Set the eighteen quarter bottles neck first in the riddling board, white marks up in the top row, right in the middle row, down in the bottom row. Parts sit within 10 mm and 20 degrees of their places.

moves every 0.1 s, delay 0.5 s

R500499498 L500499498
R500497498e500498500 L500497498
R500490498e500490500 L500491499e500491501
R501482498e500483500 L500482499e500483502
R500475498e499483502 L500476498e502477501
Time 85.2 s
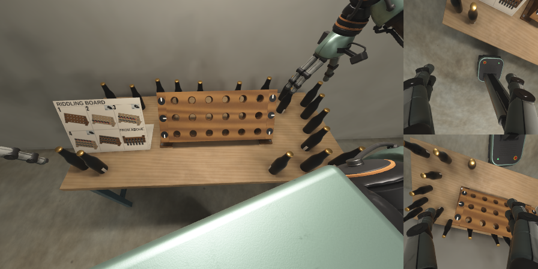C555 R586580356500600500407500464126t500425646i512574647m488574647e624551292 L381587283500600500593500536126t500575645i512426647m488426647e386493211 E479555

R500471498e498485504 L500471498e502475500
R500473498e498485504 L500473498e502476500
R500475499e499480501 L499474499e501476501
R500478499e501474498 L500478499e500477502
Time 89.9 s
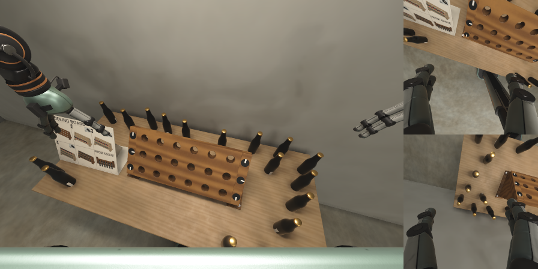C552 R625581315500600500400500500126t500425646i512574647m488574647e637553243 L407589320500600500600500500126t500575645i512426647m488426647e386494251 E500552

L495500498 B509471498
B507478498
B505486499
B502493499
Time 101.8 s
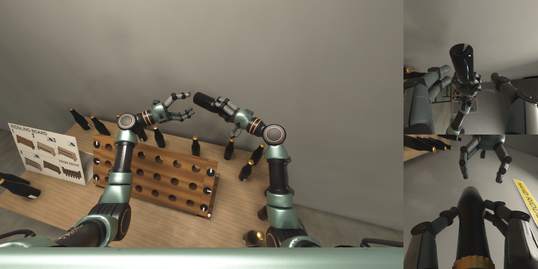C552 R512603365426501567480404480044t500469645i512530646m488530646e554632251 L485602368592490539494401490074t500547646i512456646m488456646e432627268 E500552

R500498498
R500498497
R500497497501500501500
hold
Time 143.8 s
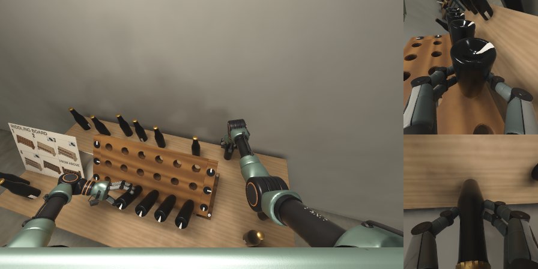C552 R539687374505598520403500525041t500471645i512531647m488527646e545617283 L412681302588548495456574449052t500537646i512467647m488467647e387616240 E500552

R482463505515486516500 L540459537482485489500
R484464503516487514500 L542462533479484488500
R483464500516488513500 L543462531476484486500
R484463499516489513500 L543464530473485485500
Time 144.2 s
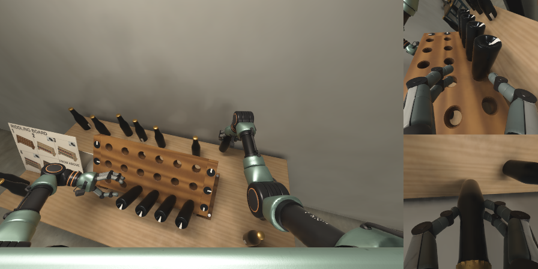C552 R533669377483594531403479511041t500471645i512531647m488527646e548620280 L406667312589547498461572442071t500545646i512457647m488457647e384611245 E500552

R486464499516490512500 L543466530471485485500
R488465499517492511500 L541469529470486485500
R489466498517493511500 L541470527469486485500
R490467497516494510500 L538471525469487484500
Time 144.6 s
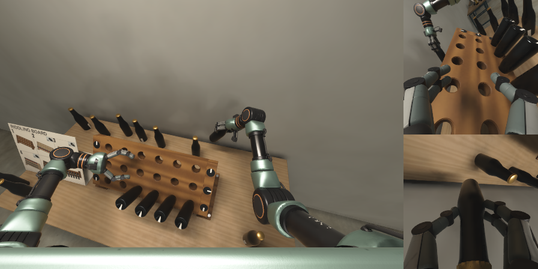C552 R524654380456579543410458485041t500471645i512531647m488527646e552623275 L422650328594533507486555418073t500546645i512455647m488455647e388615249 E500552

R491467497516495509500 L535472523469489484500
R491468496516496509500 L534473522469490483500
R491467496515496510500 L534473522469490483500
R493468495514497510500 L532474521469492482500
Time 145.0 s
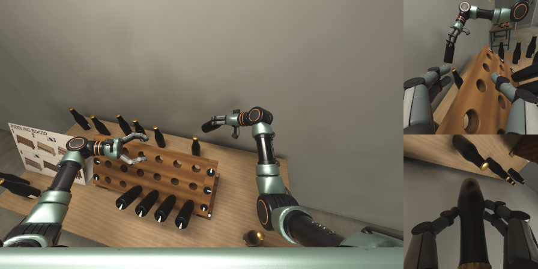C552 R517639380438559553421451463041t500471645i512531647m488527646e554625271 L440636342597517516514515402073t500546645i512455647m488455647e397620254 E500552

R493467494514498510500 L532473521469493481500
R494467493514499510500 L531473520470493480500
R494468493513499510500 L529473518471494480500
R495468492513500511500 L529472518470495479500
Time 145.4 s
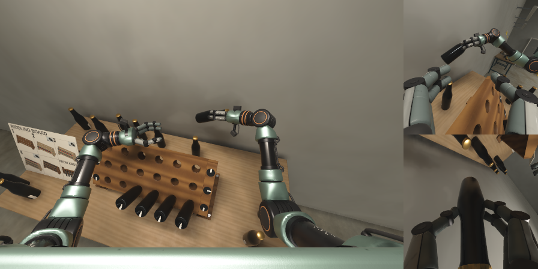C552 R513625379428537559431452446041t500471645i512531647m488527646e555627268 L455625353596504527527466410073t500546645i512455647m488455647e407624257 E500552

R495468492512500511500 L528472517471495478500
R497472492510500510500 L524476515475496480500
R497475493509501510500 L521479513478497482500
R498481494507501508500 L515483509483499485500
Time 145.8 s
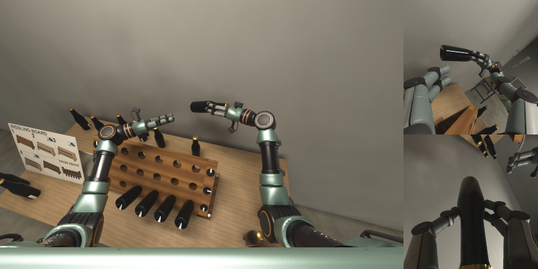C552 R509612378423515562439454435041t500471645i512531647m488526646e554628265 L468613362592492538519425437073t500546645i512455647m488455647e418627261 E500552

R498486495504500506500 L510487505488499489500
R499491497503500504500 L505492502493499494500
hold
R500498498
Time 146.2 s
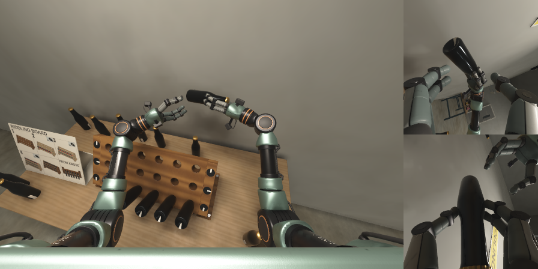C552 R507598375423491563446457428041t500471645i512531647m488526646e552629262 L480602371585481549492403476073t500546645i512455647m488455647e431628264 E500552

hold
hold
hold
L500500498
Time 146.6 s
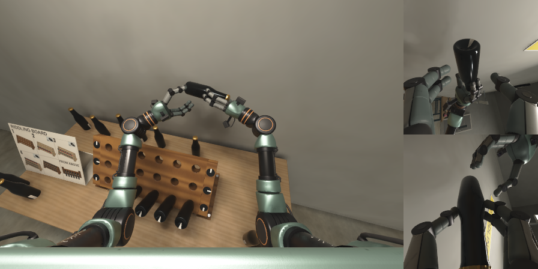C552 R507594374424484563448457426041t500471645i512531647m488526646e551629262 L482598373582478553482402487073t500546645i512455647m488455647e435628264 E500552

L500500497
hold
hold
hold
B500503501
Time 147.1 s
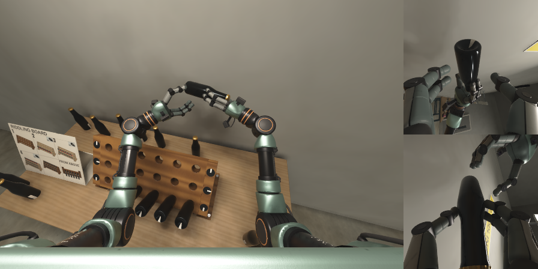C552 R507594374424485563448457426041t500471645i512531647m488526646e551629261 L482598373582478553482402487073t500546645i512455647m488455647e434628264 E500552

B501510505
B503521510
B505533515
Ri500471490m500478493 B506543520
B506551524
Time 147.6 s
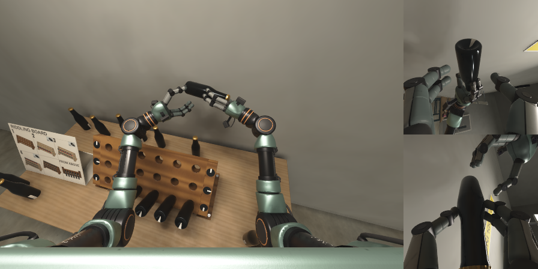C552 R507594374424484563448457426041t500471645i512531647m488526646e551629262 L482599373582478553482402487073t500546645i512455647m488455647e434629264 E500552

B506558528
B507565530
B507566531
B507566531
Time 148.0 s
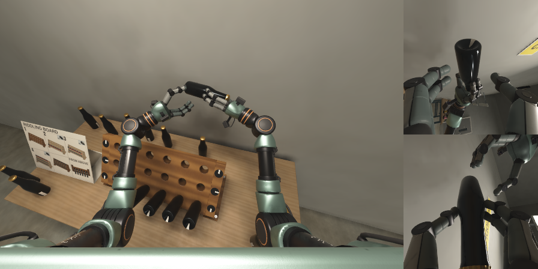C552 R506594374424484563448457426041t500471645i512531647m488526646e549629262 L481598373582478553483402487073t500546645i512455647m488455647e432629264 E500552

B507567532
B507563530
B507559529
B506553525
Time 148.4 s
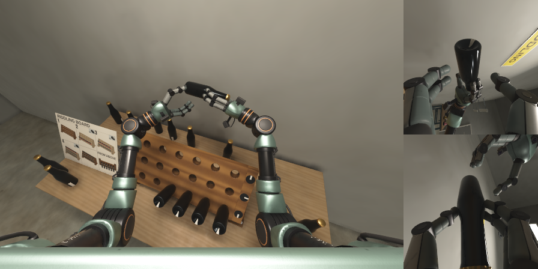C552 R507594374424485563448457426041t500471645i512531646m488526646e551629261 L482599373582478553482402487073t500546645i512455647m488455647e435629264 E500552

B505544521
B504534516
B503523511
B502512506
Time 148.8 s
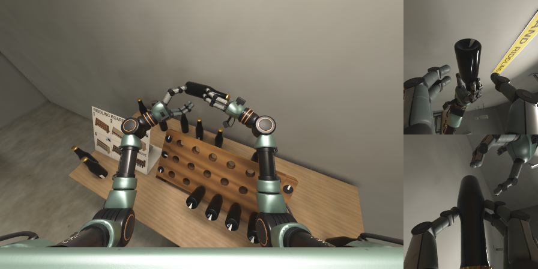C552 R507594374424485563448457426041t500471645i512531646m488526646e552629261 L483599372582478552482402487073t500546645i512455647m488455647e435629263 E500552

hold
hold
hold
hold
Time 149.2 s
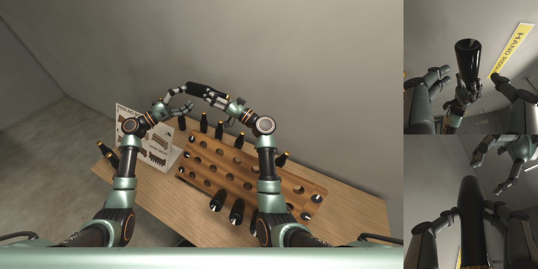C552 R508594374424485563448457426041t500471645i512531646m488526646e553629261 L483599372582478552482402487073t500546645i512455647m488455647e437629264 E500552

hold
hold
hold
hold
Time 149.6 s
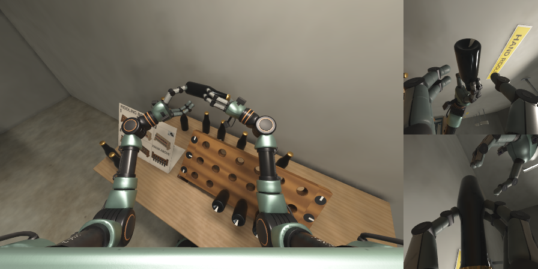C552 R507594374424484563448457426041t500471645i512531646m488526646e551629261 L482598373582478552483402487073t500546645i512455647m488455647e434629264 E500552

R501498498501500500500
R499497496506499496500 L499500495498501499500
R496496494511499491500 L496501493496502499500
R494495492517498486500 L494500491495503499500
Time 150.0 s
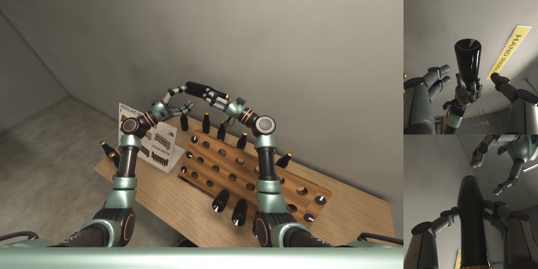C552 R507594374424485563448457426041t500471645i512531646m488526646e552629262 L482599373582478553482402487073t500546645i512455647m488455647e435629264 E500552

R494495490521498483500 L494499491494503498500
R495496490522497483500 L494499492494502498500
R496496490520497484500 L495499492495502499500
R497496492517498487500 L496498493496502500500
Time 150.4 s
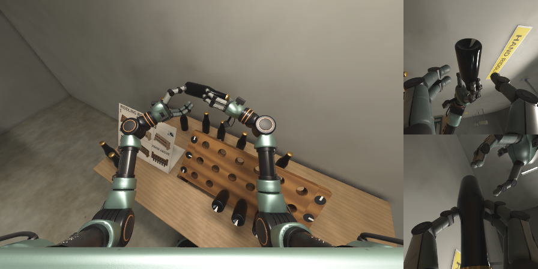C552 R506594373422485561446467423041t500471645i512531646m488526646e551629262 L482599371583479552481402490073t500546645i512455647m488455647e433629263 E500552

R498497493513498491500 L499498496497501500500
R498498496507499496500 L508496502
L519495509
L525494513
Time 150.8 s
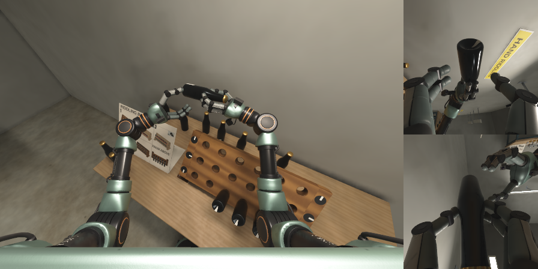C552 R504593369416488554445505416041t500471645i512531646m488526646e552629263 L479599369584482551479402499073t500546645i512455647m488455647e430629261 E500552

L525494513t500496500i500504500m500504500
R501498498 L520494509500500500500t500488500i500512500m500512500
L513496505t500488500
L507497502t500488500i500512500m500512500
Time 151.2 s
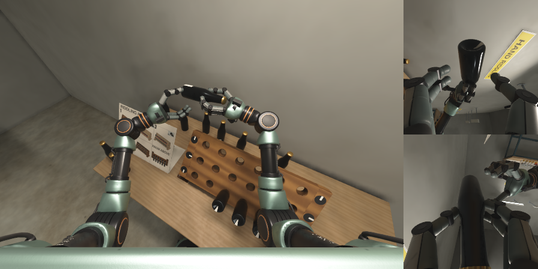C552 R503593368415490551448520417041t500471645i512531646m488526646e553629264 L482598370585483550479402502073t500546645i512455647m488455647e433629263 E500552

L503498500t500488500i500512500m500512500
Lt500499500i500505500m500501500
Lt500487497i500509498m500509498
L501498499t500474491i500518494m500519494
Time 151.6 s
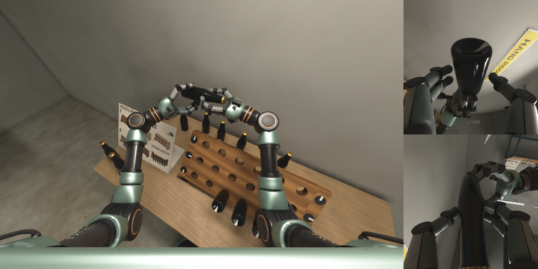C552 R503593368415489551448519417041t500471645i512531646m488526646e552629263 L490597375585483550479402502056t500537646i512464647m488464647e440627268 E500552

R500498498500499500500t500525492i500478494m500483495 Lt500465486i500525492m500526492
R501498497t500509498i500492499m500494499
R503497495t500499500i500501500m500501500 L499499499t500466487i500526492m500528492
R511496490t500498500i500502500m500502500 L494500503
R521495483t500496500i500503500m500504500 L488501507501500500500i500527492
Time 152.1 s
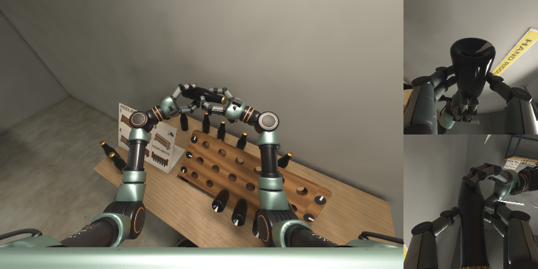C552 R503593368415489552447519417041t500471645i512531646m488526646e553629264 L491597375585483550479402502049t500534646i512468647m488468647e442627268 E500552

R532496477499500498500t500492500i500508500m500511500 L484503508503501502500
R539499474497499496500t500486500i500514500m500517500 L482508506506501505500
R538511480493497490500t500487501i500511500 L488515493515503512500
R535523489489497485500 L495523479523505519500
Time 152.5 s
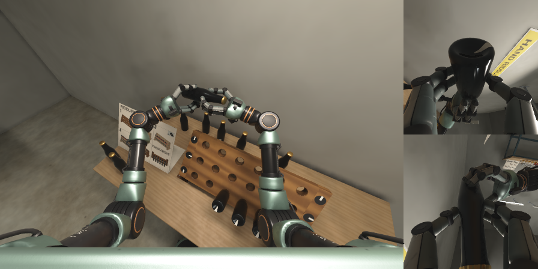C552 R504592367415489551448519417041t500471645i512532647m488526646e555629263 L491597375585483550479402503047t500532645i512468647m488467647e441626269 E500552

R532530497487498483500 L501526469527507521500
R531531501487500483500 L504525467527508520500
R531531503486501483500 L505525465528509519500
R532531504486502483500 L505525465529510518500
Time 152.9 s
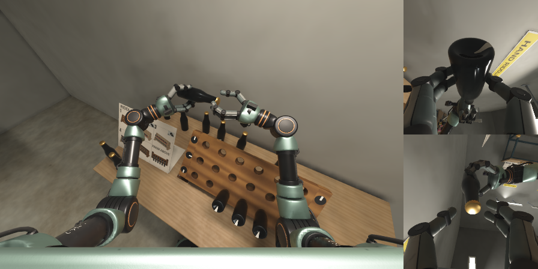C552 R518592358414495550450519416063t500460645i512541647m488539647e576629257 L484600379586484548484401496047t500532645i512468647m488467647e434625272 E500552

R534532504485503484500 L505526463530512517500
R536531503485505485500 L506526462531513516500
R536530501484506486500 L505526462530514514500
R538529500483507486500 L505526460530515513500
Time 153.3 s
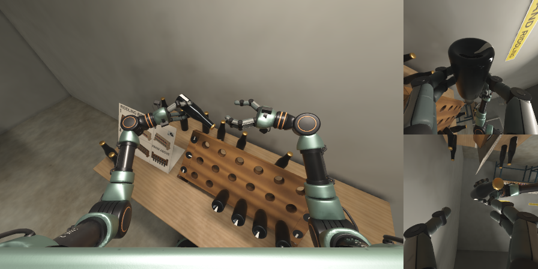C552 R532606357415526547456514411073t500454646i512545647m488544646e590623258 L485612366594496535511410459047t500532645i512468647m488467647e431627266 E500552

R539529500483509487500 L504525461530516511500
R540529500483510487500 L504526460531517510500
R540528498483511487500 L503526460530517509500
R541528497483513487500 L503527459530519508500
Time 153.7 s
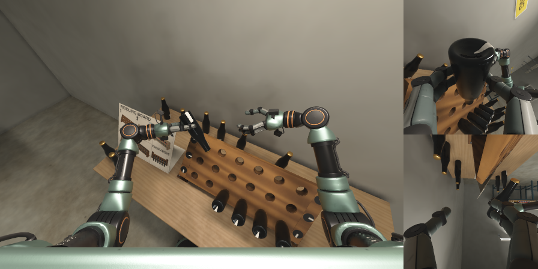C552 R547620359427553542453504412074t500454646i512545647m488544646e596619262 L488624351598508519520441422047t500532645i512468647m488467647e431630259 E500552

R543528495483515487500 L502527458530520506500
R543527494483515487500 L502526459529520504500
R543525493484516487500 L501527460529520503500
R543525492484517487500 L501528461530521502500
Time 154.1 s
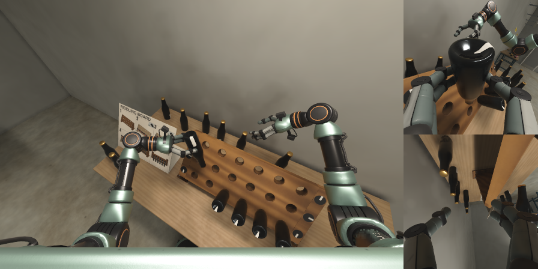C552 R564634360443575534442493419074t500454646i512545647m488544646e598616265 L489636334598520502505483402047t500532645i512468647m488467647e432632252 E500552

R542523491486518486500 L501528463529521501500
R542522489486518486500 L502529465529521501500
R537519489489516487500 L502527472527519500500
R530514491491513489500 L502523479524515500500
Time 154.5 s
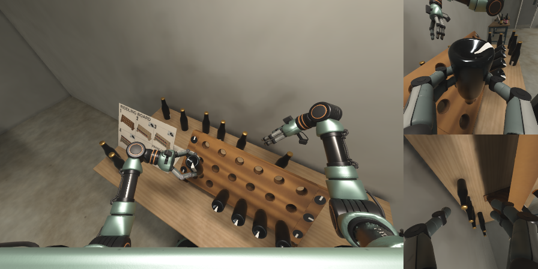C552 R583647358465591522424486436074t500454646i512545647m488544646e598614268 L490649316594531486477526406047t500532645i512468647m488468647e436634244 E500552

R522511492493510491500 L502518484519512500500
R515507494495507493500 L501513489514509500500
R508503496498504495500 L500506495508505500500
L499501498
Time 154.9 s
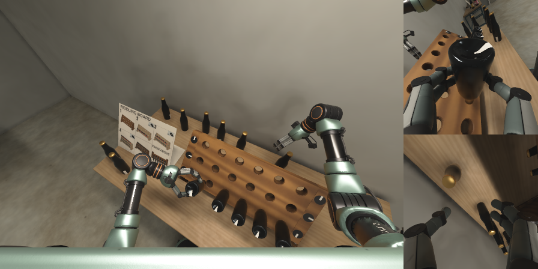C552 R602657354487599508408491461074t500454646i512545647m488544646e598613272 L491662301587541474452560435047t500532645i512469647m488468647e441634236 E500552

hold
hold
hold
hold
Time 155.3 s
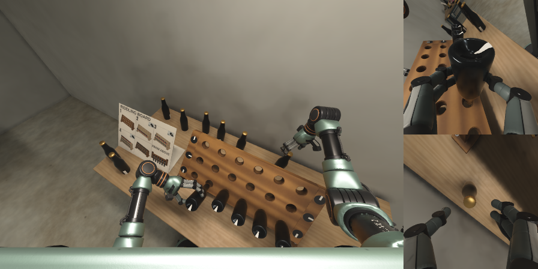C552 R611662351499600500403499474074t500454646i512545647m488544646e596612273 L492670296583548471444573461047t500532645i512469647m488468647e444634233 E500552

R498499499 L498498500
hold
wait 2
R497508498 L501501503501501499500
R495520497 L503505507502501499500
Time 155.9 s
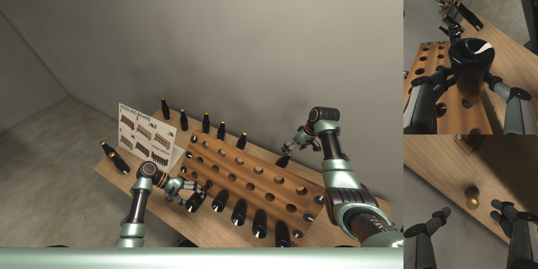C552 R612662351500600500403500474074t500454646i512545647m488544646e596612273 L492670296583548471444573461047t500532645i512469647m488468647e444634233 E500552

R496531498 L506509512
R498536499 L508513515501500499500
R499538499500500500500 L510516518
R499536499t500504500i500496500m500496500 L511517519
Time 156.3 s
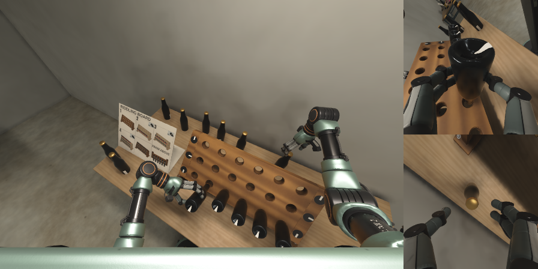C552 R611662351500600500403500474074t500454646i512545647m488544646e596613273 L492670296583548471444573461047t500532645i512469647m488468647e444634234 E500552

R499528499t500512500i500488500m500488500 L510515517
R499519499m500488500 L507512513
R499511498500500500500t500512500i500488500m500488500 L504508508
R499505498t500512500i500488500m500488500 L502504505
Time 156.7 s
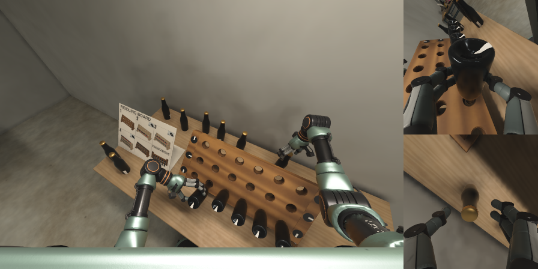C552 R610676351500600500403500474074t500454646i512545647m488544646e592615274 L495675302583547471444574463047t500532645i512469647m488468647e446634241 E500552

Rt500505500i500488500m500489500 L501501502
R498500498t500507498i500496499m500497499 Lt500474492i500521494m500522494
Rt500520493i500489496m500490496 L498498500t500491498i500507499m500507499
R499498499t500533487i500480493m500481493 L495496501t500501500i500499500m500499500
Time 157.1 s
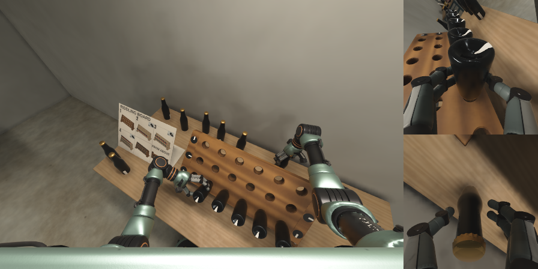C552 R610688351500600500403500474054t500464646i512535647m488534647e589615275 L499682308583547471445574463047t500532645i512469647m488468647e447632249 E500552

R498487499t500533486i500477492m500478492 L488492503t500502500i500498500m500498500
R495475500501500501500t500533486i500474491m500475492 L479487506t500502500i500496500m500496500
R483465504504501505500 L471480511498498501500t500502500i500496500m500495500
R468461508506501509500t500532487i500473491 L469475515494494501500t500510500i500488500m500489500
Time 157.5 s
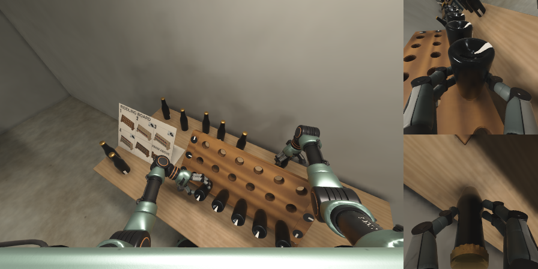C552 R610689351500600500403500474044t500468646i512529647m488528647e589615276 L500683310583548471444574463047t500532645i512469647m488468647e448632250 E500552

R456463510508501513500 L477472520487488501500
R449466511509501515500 L486469524481482501500i500492500
R448469510509501516500 L494468526476478500500
R450471508509501515500 L497469524475478499500
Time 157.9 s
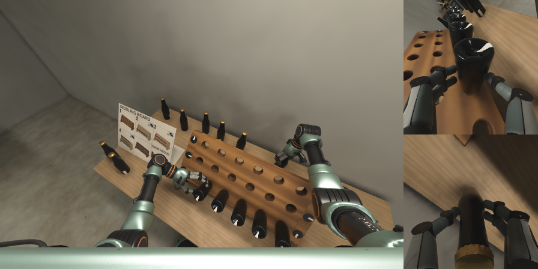C552 R608683351498600500403498474041t500471645i512529646m488528646e590616273 L494679312583548471444574463053t500536645i512466647m488465647e442632251 E500552

R451471507510501515500 L499468523474478498500
R452471506510502515500 L500468522473479497500
R454471506509502515500 L500469522473480496500
R455471506509502515500 L500470522472481495500
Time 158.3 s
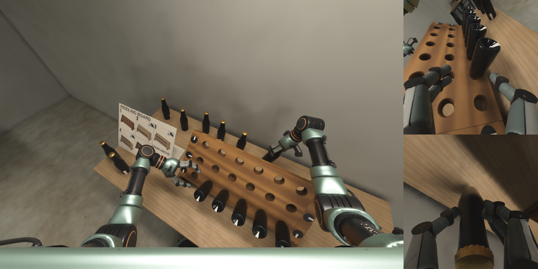C552 R590669356480597512405484475041t500471645i512529646m488528646e590618270 L487667322587544479453563438073t500545645i512455647m488456647e436632255 E500552

R457469507510503515500 L500470522472482494500
R459469506510504515500 L500470520472483493500
R461468505510505516500 L500469520472483492500
R461467504509506517500 L500469519471483490500
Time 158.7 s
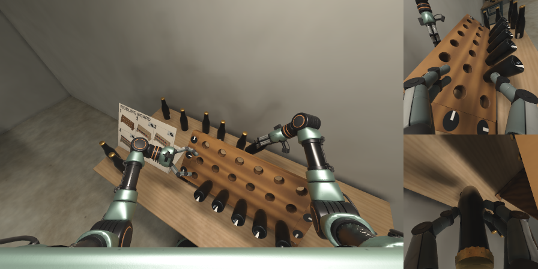C552 R569658360461588526409467474041t500471645i512529646m488528646e587621266 L487654332593536492479533408074t500546645i512455647m488455647e433631258 E500552

R463467503508506517500 L500469519471485489500
R463466503508506519500 L499469519471486488500
R466467502507506519500 L499470518472487488500
R467466501506506520500 L499470518472488487500
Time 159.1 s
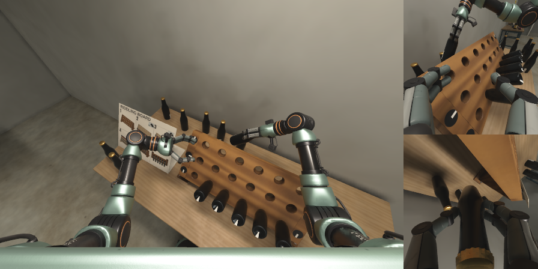C552 R551645363445574539417452473041t500471645i512529646m488528646e582625263 L487641342596526504506493400074t500546645i512455647m488455647e431630260 E500552

R468464499505507521500 L499469517472489485500
R469464498504507523500 L499469517471490484500
R471464497503506524500 L498469517471491484500
R474465496502505525500 L498469516473492483500
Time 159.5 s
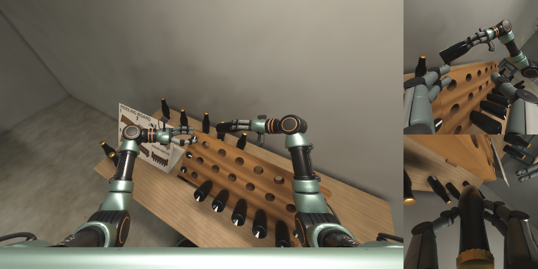C552 R535631366433552552429435473041t500471645i512529646m488528646e576628260 L487628351598515516521450416074t500546645i512455647m488455647e431629263 E500552

R477466496501505524500 L498471515475493483500
R481471495500504522500 L499475512478495485500
R486476495499503518500 L499480509484496488500
R490482496499502513500 L499485506488497491500
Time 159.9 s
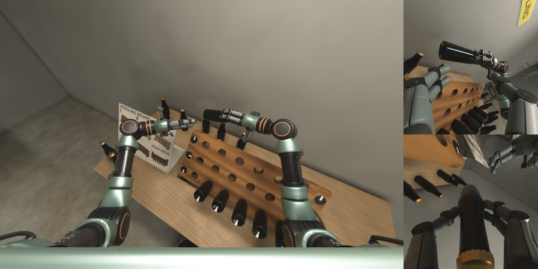C552 R522616366426527562449418475041t500471645i512529646m488528646e566631256 L487616360596504527518417447074t500546645i512455647m488455647e431628266 E500552

R495490497500501507500 L499491503494498495500
R499496498501500503500 L500496500
hold
R501498499
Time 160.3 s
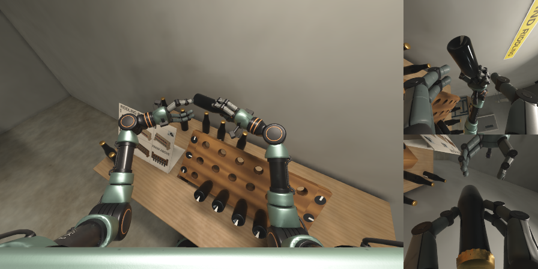C552 R513603365426502567477405478041t500471645i512529646m488528646e555632252 L486604366593493536500402481074t500546645i512455647m488455647e432627268 E500552

hold
hold
L501499498
R500498498 L501499497
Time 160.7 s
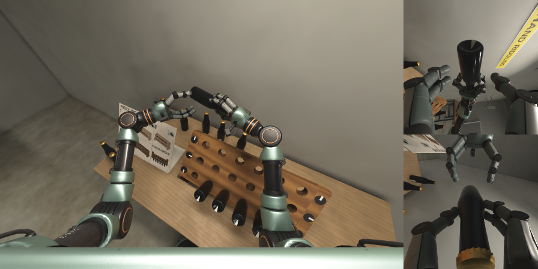C552 R511600365427496568485403479041t500471645i512529646m488528646e553632251 L486601368592490539494401488074t500546645i512455647m488455647e432627268 E500552

hold
hold
hold
R500498499511500493500
